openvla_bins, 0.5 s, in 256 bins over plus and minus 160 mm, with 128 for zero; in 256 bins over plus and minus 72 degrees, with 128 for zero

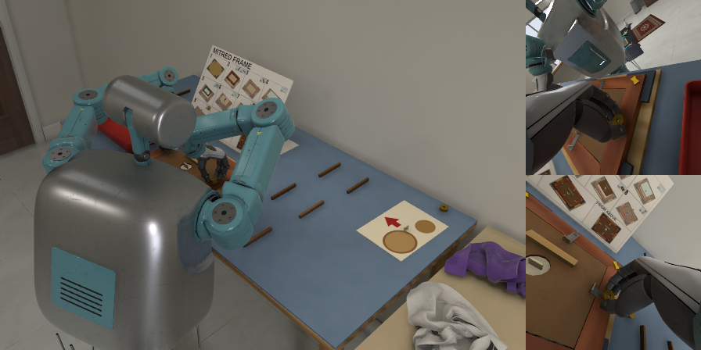R -154 5 1577, -1 81 59, 82 -33 47, 19, tips 16 30 124, 24 62 125, 7 64 125. L -331 -105 1731, 0 82 57, -8 -57 82, 19, tips 15 -29 125, 24 -64 125, 6 -62 125. Base. Camera 973, 0 -81 -58

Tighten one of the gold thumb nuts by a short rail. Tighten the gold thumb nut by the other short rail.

128 126 128 128 59 78 66 128 124 129 128 131 128 128 131 129 128 127 127 128 59 79 61 128 131 128 128 125 128 128 126 128 128 128 128
